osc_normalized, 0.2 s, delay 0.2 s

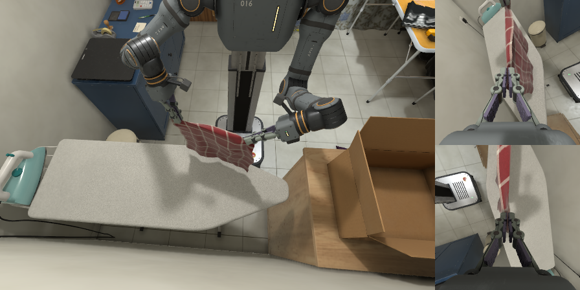R 424 -253 1187, 24 22 -95, 94 -28 17, 2. L 493 -6 1187, 7 -82 -57, -84 26 -48, 2. Camera 794 -70 1763, -43 -6 -90, -7 100 -3

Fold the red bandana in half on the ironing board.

[0.145, -0.031, -0.172, -0.012, 0.022, -0.010, 0.97, 0.141, -0.033, -0.167, 0.008, 0.010, -0.005, 0.98]
